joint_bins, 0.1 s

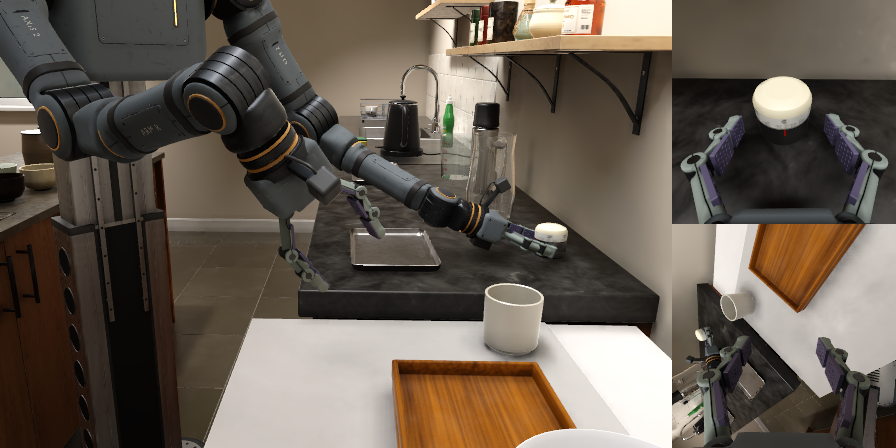R joints 39 -9 65 27 -92 -156, 631 -15 166, 13 57 -81, -21 -78 -58, 78. L joints 11 26 52 117 30 102, 562 609 24, 62 71 -34, 75 -66 -1, 92. Torso joints 868. Camera 1072 -449 380, -70 66 -28, 69 73 0

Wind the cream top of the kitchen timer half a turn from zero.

128 128 128 128 128 128 187 131 127 124 124 128 131 126 128
